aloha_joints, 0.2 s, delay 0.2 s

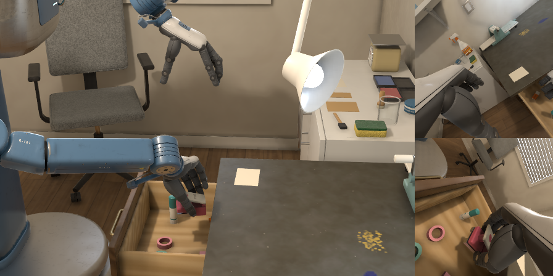R joints 14 44 -33 90 84 -58 -102, 626 -284 706, 37 9 -92, -23 97 0, 46, tips 21 33 176, 30 100 178, 6 100 178, -17 97 173, -40 99 155. L joints 67 27 -85 123 32 -98 89, 602 -21 996, 0 0 -100, -100 0 0, 136, tips 21 16 175, 30 -149 177, 6 -149 178, -18 -150 173, -40 -147 146. Torso joints 475. Camera 829 -1718 1637, -9 89 -44, 100 9 -2
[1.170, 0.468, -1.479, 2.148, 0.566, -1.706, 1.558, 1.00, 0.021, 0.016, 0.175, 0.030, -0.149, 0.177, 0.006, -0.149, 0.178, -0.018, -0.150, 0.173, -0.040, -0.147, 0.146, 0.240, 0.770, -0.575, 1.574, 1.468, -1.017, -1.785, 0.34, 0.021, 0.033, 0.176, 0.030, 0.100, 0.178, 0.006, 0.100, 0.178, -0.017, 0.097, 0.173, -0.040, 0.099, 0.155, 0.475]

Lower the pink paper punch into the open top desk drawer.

[1.170, 0.468, -1.479, 2.148, 0.566, -1.706, 1.558, 1.00, 0.021, 0.016, 0.175, 0.030, -0.149, 0.177, 0.006, -0.149, 0.178, -0.018, -0.150, 0.173, -0.040, -0.147, 0.146, 0.231, 0.692, -0.592, 1.416, 1.476, -0.976, -1.924, 0.23, 0.021, 0.065, 0.168, 0.029, 0.081, 0.173, 0.006, 0.091, 0.175, -0.017, 0.092, 0.172, -0.039, 0.099, 0.155, 0.475]
